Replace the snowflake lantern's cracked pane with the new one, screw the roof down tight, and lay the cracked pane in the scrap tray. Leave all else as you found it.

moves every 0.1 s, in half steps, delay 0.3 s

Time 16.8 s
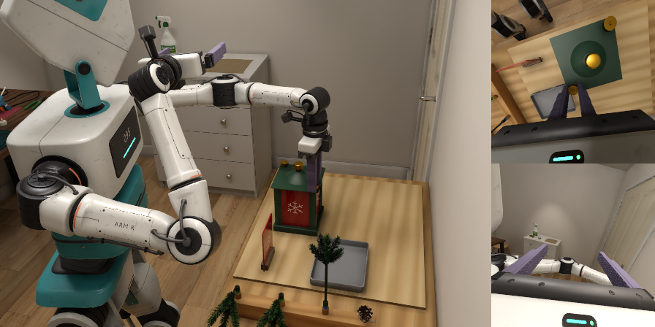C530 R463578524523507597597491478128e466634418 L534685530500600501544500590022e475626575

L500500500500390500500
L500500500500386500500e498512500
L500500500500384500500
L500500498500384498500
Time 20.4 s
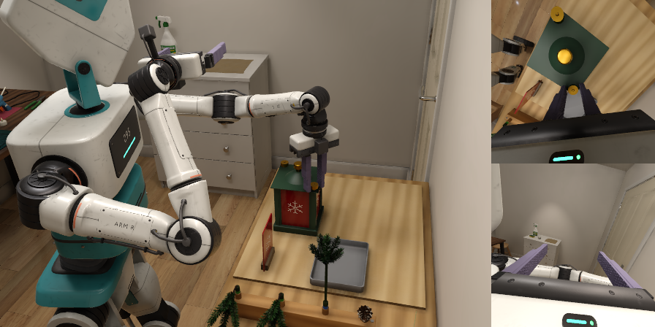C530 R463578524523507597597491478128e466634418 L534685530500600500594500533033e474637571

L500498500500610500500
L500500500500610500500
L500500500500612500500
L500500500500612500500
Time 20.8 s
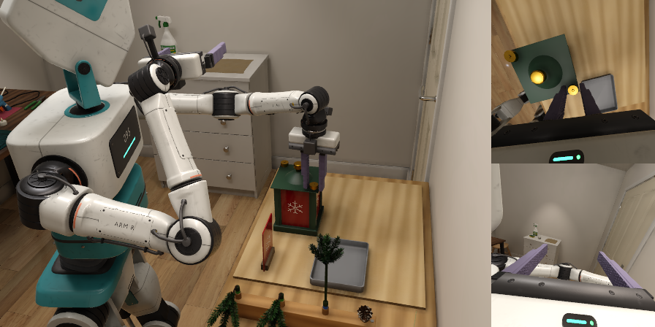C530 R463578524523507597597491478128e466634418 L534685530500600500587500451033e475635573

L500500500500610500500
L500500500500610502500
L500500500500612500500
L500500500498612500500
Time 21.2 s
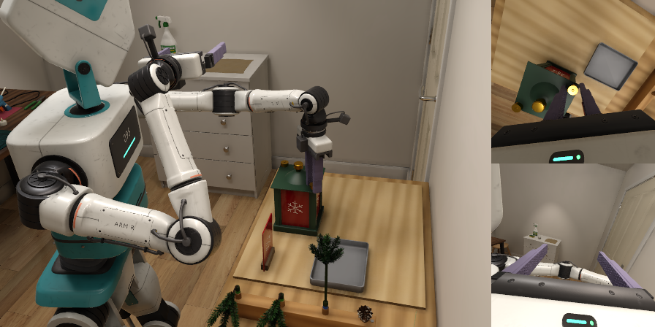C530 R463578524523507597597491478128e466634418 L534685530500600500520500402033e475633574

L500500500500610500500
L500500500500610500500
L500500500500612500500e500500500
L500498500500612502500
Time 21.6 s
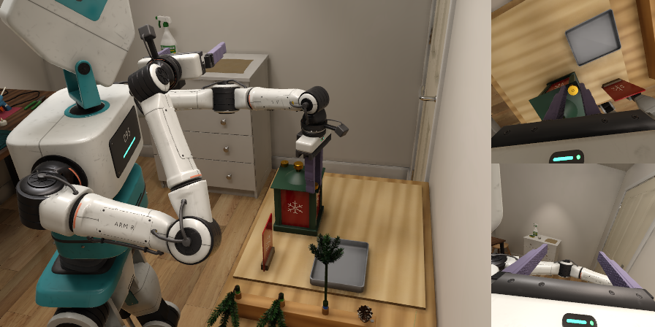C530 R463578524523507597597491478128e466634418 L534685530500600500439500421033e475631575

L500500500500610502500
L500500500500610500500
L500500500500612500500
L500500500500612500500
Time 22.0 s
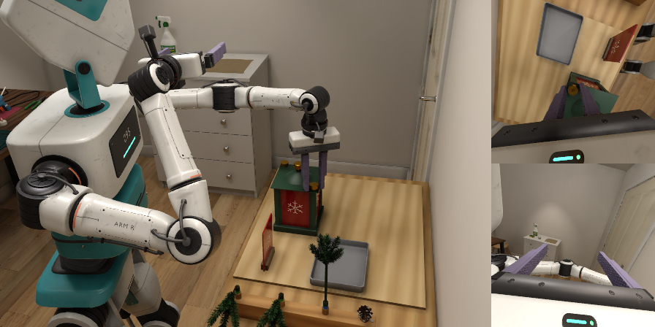C530 R463578524523507597597491478128e466634418 L534685530499600500400499495033e475630575

L500500500500604500467
L500500500500564500500
hold
L500500500500502500500
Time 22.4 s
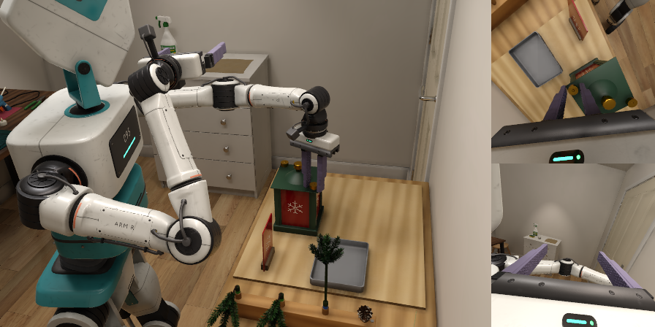C530 R463578524523507597597491478128e466634418 L534685530500600500430500571033e475628575

hold
hold
L500500500500492500500
L500500500500450500500
L500500500500406500500
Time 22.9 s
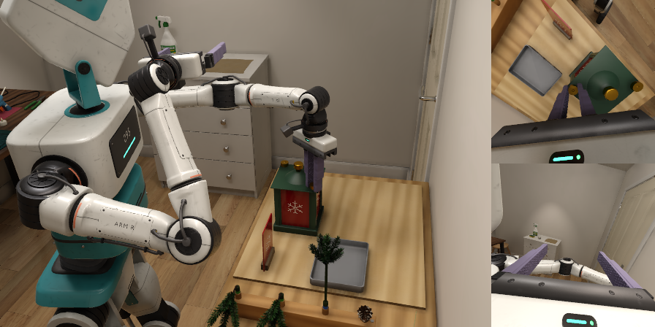C530 R463578524523507597597491478128e466634418 L534685530500600500444500583022e475627575

L500500500500390500500
L500500500500386500500
L500500500500384500500
L500500500500384500500e498516498
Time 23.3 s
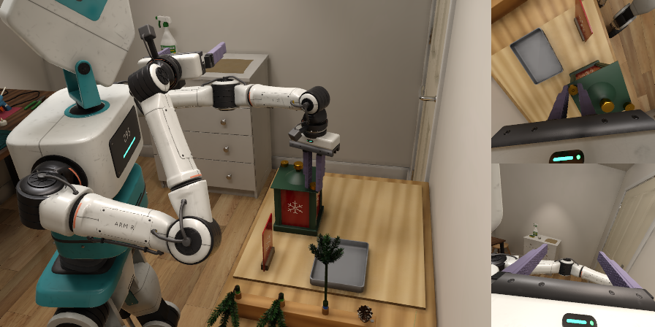C530 R463578524523507597597491478128e466634418 L534685530500600500412500548022e475628575

L500500500500386500500
L500500500500386500500
L500500500500384500500
L500500500500384500500
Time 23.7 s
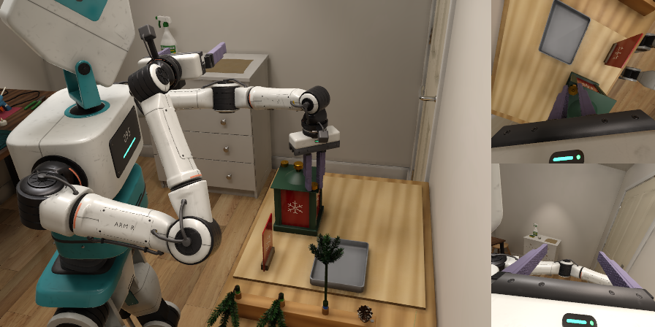C530 R463578524523507597597491478128e466634418 L534685530500600500407499462022e475630575

L500500500500386500500
L500500500500386500500
L500500500500384500500
L500500500500384500500
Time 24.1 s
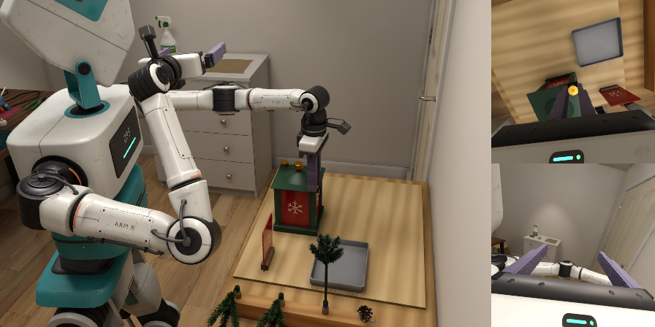C530 R463578524523507597597491478128e466634418 L534685530500600499471499404022e475631574

L500500500500384500500
L500498500500386500500
L500498500500386500500
L500498498500384500500e499514490
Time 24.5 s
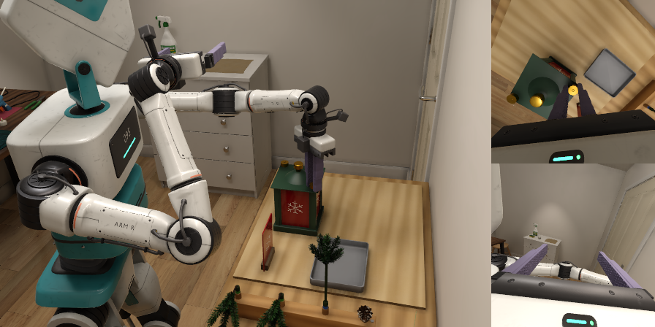C530 R463578524523507597597491478128e466634418 L534685530500600500556499417022e475633574

L500498498500384500500
L500498498500394500511
L500498500500434500500
hold
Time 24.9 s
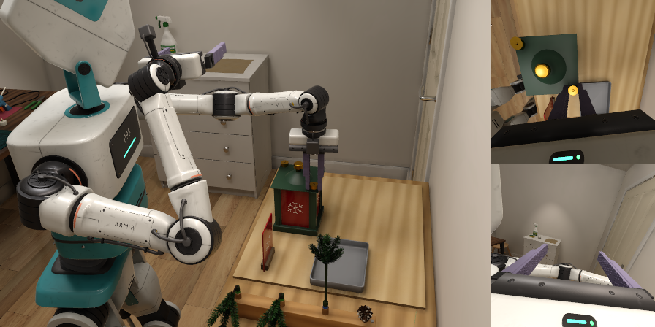C530 R463578524523507597597491478128e466634418 L534685531500600500600500491022e474635573

hold
L500500498500500500500
L500502500
hold
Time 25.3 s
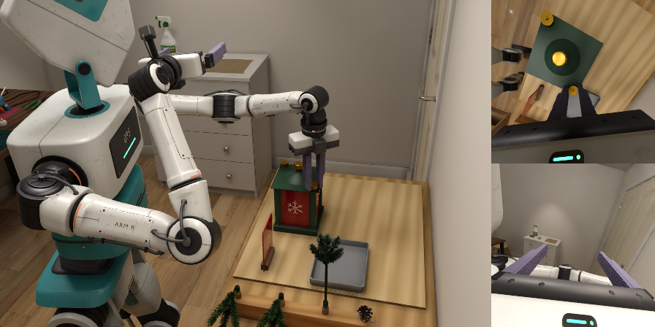C530 R463578524523507597597491478128e466634418 L534685530501600500595499531033e474637572

hold
L500500500
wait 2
L500500500500548500500
L500500500500596500500
L500500500500610500500
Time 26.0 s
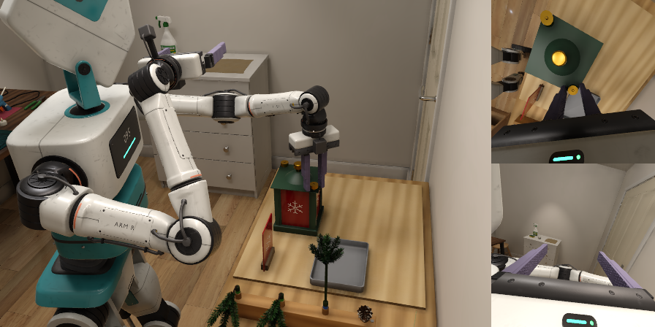C530 R463578524523507597597491478128e466634418 L534685530500600500595500531033e474637572

L500500500500610500500
L500500500500610500500
L500498500500612500500
L500498500500612500500
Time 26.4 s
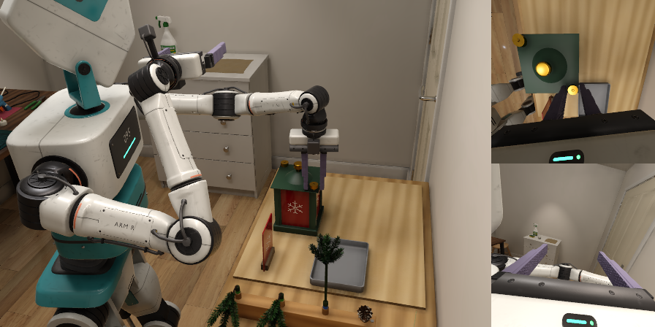C530 R463578524523507597597491478128e466634418 L534685530500600500597500474033e475635573

L500500500500610500500
L500502500500610500500
L500500500500612500500
L500500500500612500500
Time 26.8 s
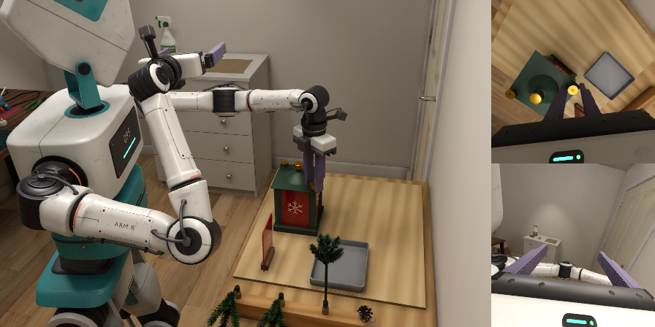C530 R463578524523507597597491478128e466634418 L534685530500600500544500410033e475632574

L500500500500610500500
L500500500500610500500e500500500
L500500500500612500500
L500500500500612500500
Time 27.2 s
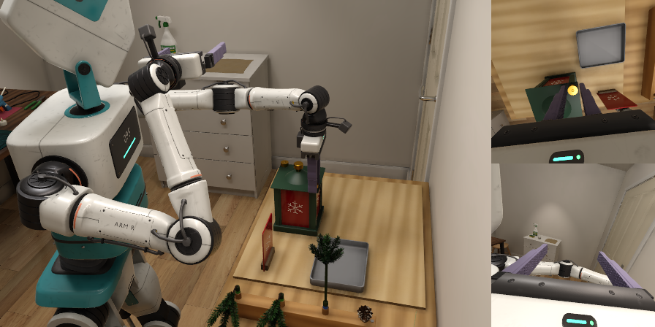C530 R463578524523507597597491478128e466634418 L534685530500600500461500408033e475630575

L500500500500610500500
L500500500500610500500
L500500500500612502500
L500500500500612502500
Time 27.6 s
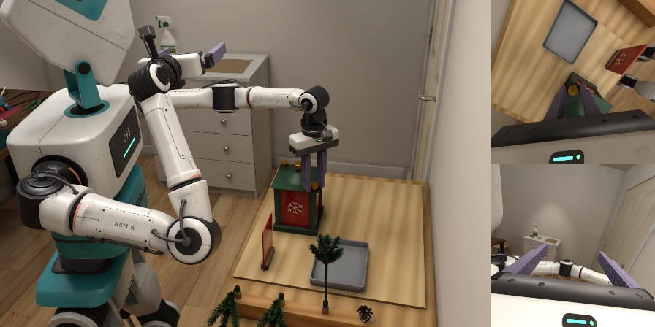C530 R463578524523507597597491478128e466634418 L534685530500600500405500470033e475630575

L500500498500610500500
L500500500500610500500
L500498500500604500467
L500500500500564500500
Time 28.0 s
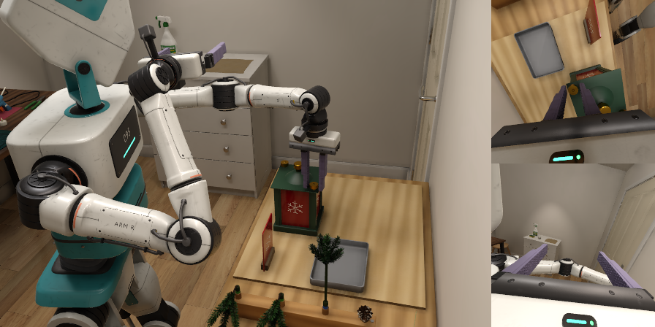C530 R463578524523507597597491478128e466634418 L534685530499600500415500552033e475628575

L500500500500522500500
L500500500
hold
hold
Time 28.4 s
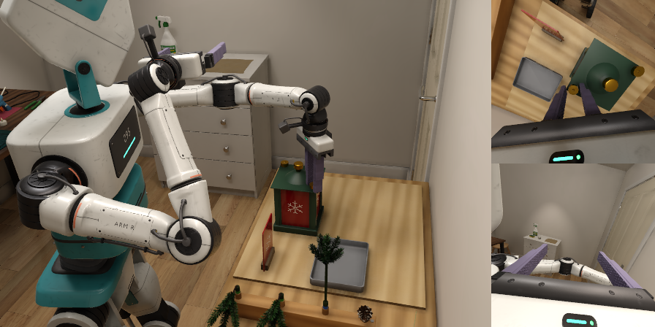C530 R463578524523507597597491478128e466634418 L534685530500600500468500595033e475627575

L500500500500492500500
L500500500500454500500
L500500498500416500500
L500500498500398500500
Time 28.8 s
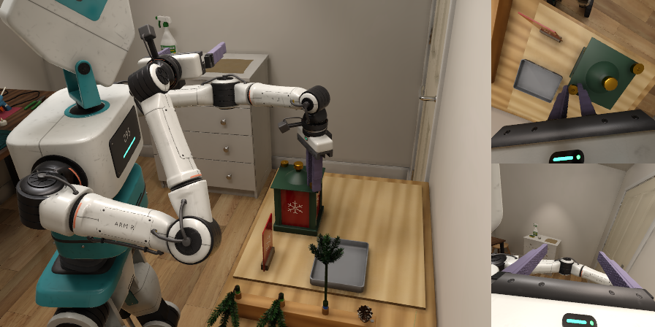C530 R463578524523507597597491478128e466634418 L534685530500600500470500595022e475627575

L500500498500396500500e501510496
L500500498500396500500
L500500498500396500500
L500500498500396500500
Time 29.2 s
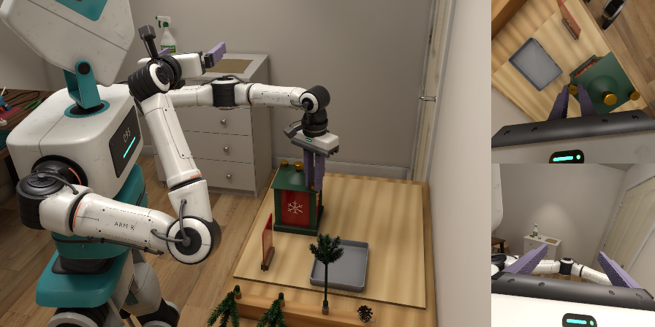C530 R463578524523507597597491478128e466634418 L534685530500600500425500566022e475627575

L500500498500394500500
L500500498500394500500
L500500498500396500500
L500500498500396500500
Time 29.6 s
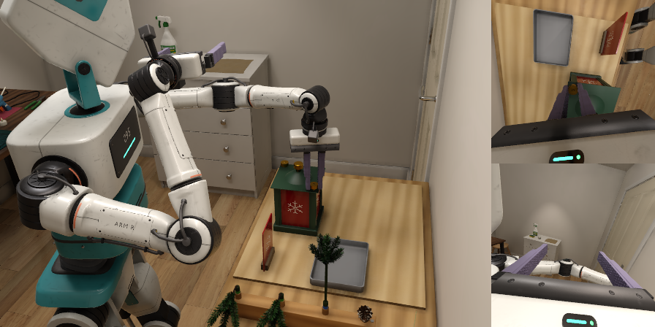C530 R463578524523507597597491478128e466634418 L534685531500600500400500491022e475629575

L500500498500396500500
L500500498500396500500e501510494
L500500498500394500500
L500500498500394500500
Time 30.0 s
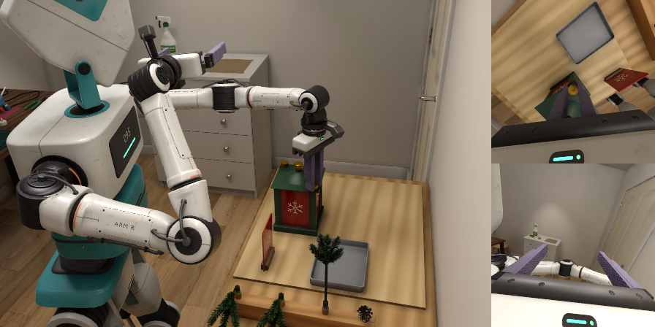C530 R463578524523507597597491478128e466634418 L534685530500600500438500422022e475630575

L500500500500396500500
L500500500500396500500
L500500500500394500500
L500500500500394500500
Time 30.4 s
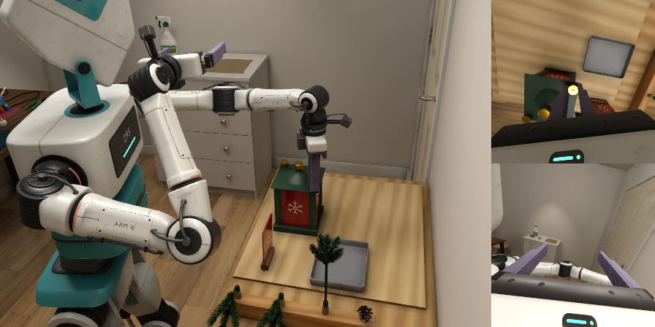C530 R463578524523507597597491478128e466634418 L534685530500600500514500401022e475632574

L500500500500396500500e501514490
L500500500500396500500
L500498500500402500500
L500496500500440500500
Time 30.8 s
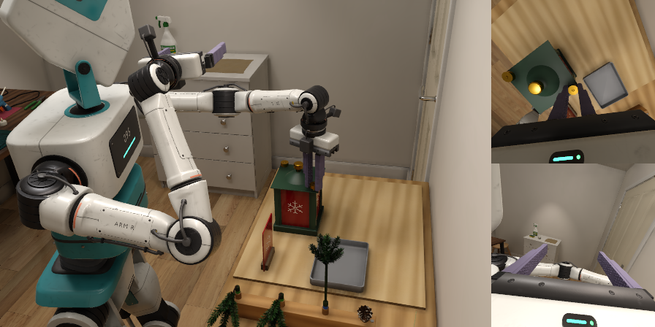C530 R463578524523507597597491478128e466634418 L534685530500600500581500441022e475633574

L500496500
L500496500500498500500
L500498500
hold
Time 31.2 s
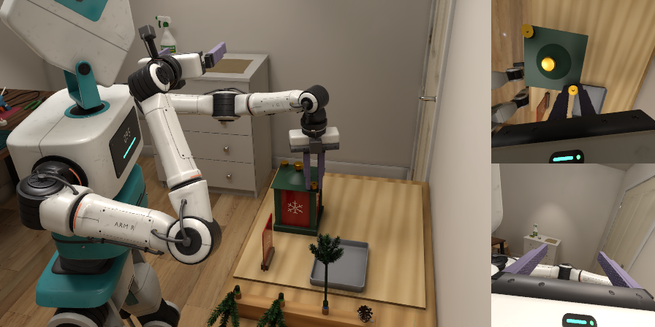C530 R463578524523507597597491478128e466634418 L534684530500600500600500503022e475636572

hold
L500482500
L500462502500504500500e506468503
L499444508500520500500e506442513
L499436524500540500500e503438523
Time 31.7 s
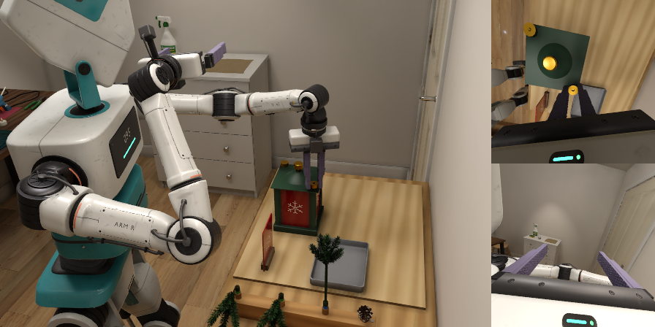C530 R463578524523507597597491478128e466634418 L534684530500600500600500504022e475635572

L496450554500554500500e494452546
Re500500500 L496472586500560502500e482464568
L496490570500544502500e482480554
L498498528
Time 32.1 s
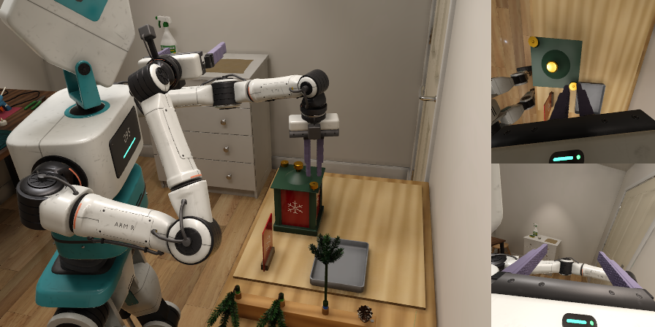C530 R463578524523507597597491478128e466634418 L534672533501600500599499488007e475625575

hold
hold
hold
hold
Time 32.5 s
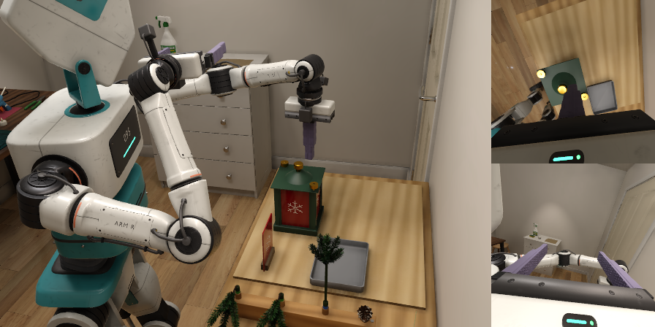C530 R463578525523507597597491478128e466634418 L533669546500600500591500458000e472620585

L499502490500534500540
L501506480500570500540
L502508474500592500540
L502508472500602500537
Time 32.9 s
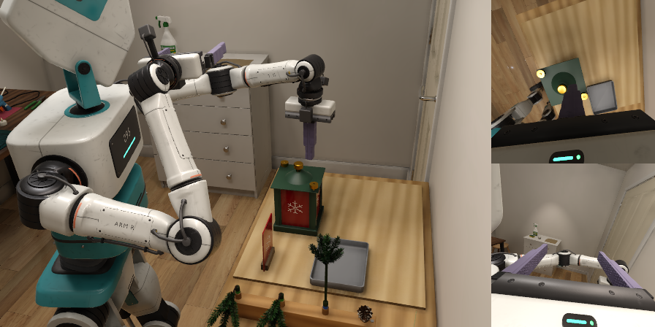C530 R463578524523507597597491478128e466634418 L533669546500600500591500459000e472620585

L502510470500606500500
L502510470500608500500
L502510470500608500500
L500510470498606500500
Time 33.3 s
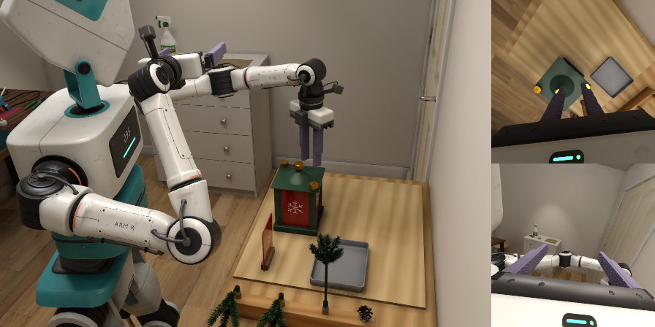C530 R463578524523507597597491478128e466634418 L534670540500600500547500412045e473620582

L500514474500596500500
L501522478500580500500
L502538486500548500500
L501550496500518500500
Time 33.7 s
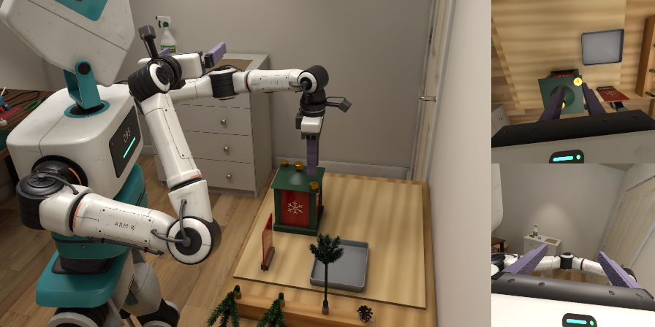C530 R463578524523507597597491478128e466634418 L534673534500600500467500406044e475620577

L500544500
L500530500498500500460
L500516500498500500460
L500506502500500500460
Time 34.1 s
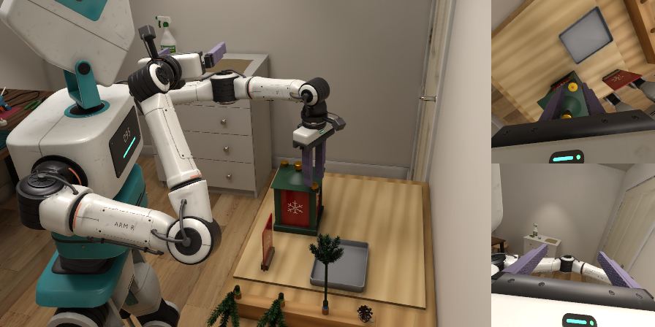C530 R463578524523507597597491478128e466634418 L534681530500600500433500426044e475623575

hold
L500498500500500500465
hold
hold
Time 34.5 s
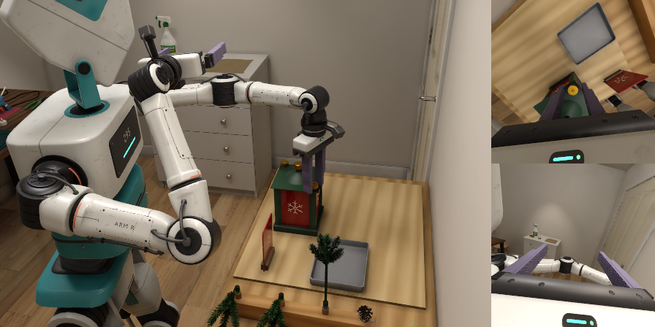C530 R463578524523507597597491478128e466634418 L534685530500600500433500426035e475626576

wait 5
L500496498
hold
hold
L500496498500450500500
L500496498500402500500
L500500500500386500500
L500502500500386500500
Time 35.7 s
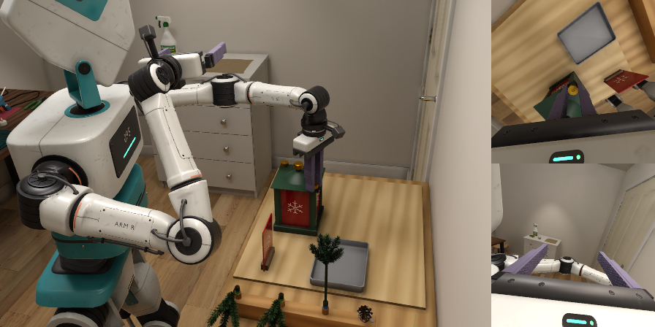C530 R463578524523507597597491478128e466634418 L534685530500600500433500426024e475626576

L500500500500386500500
L500500500500384500500
L500500500500384500500
L500500500500386500500
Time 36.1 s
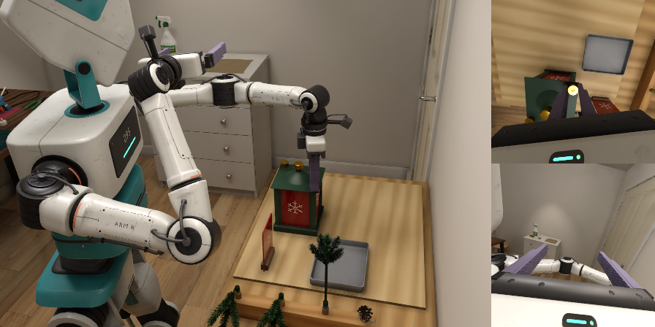C530 R463578524523507597597491478128e466634418 L534684530500600500507500400024e475626576

L500500500502386500500
L500500500502392500500
L500496500500434500500
L498492500500478500500
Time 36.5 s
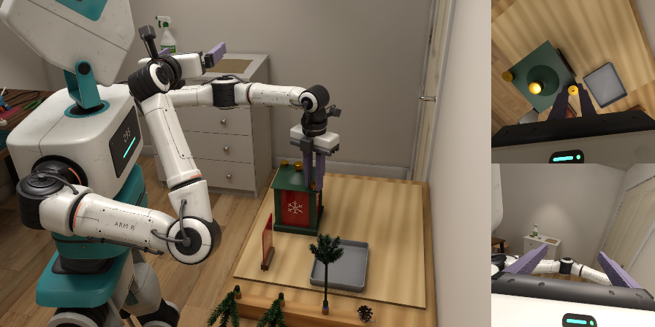C530 R463578524523507597597491478128e466634418 L534684530500600499582500443024e475627576

L498492500
L500496500
hold
hold
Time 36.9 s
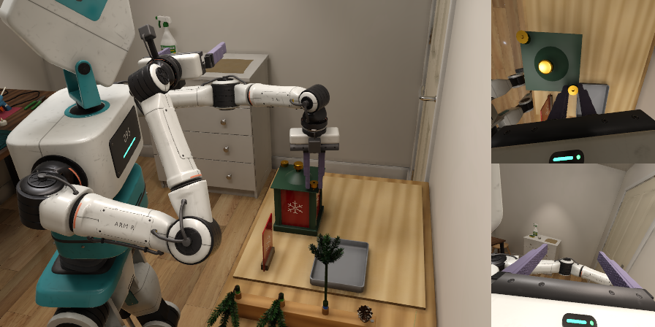C530 R463578524523507597597491478128e466634418 L534684530500600500600500491024e475627575

hold
hold
L500502500
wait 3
L500482502
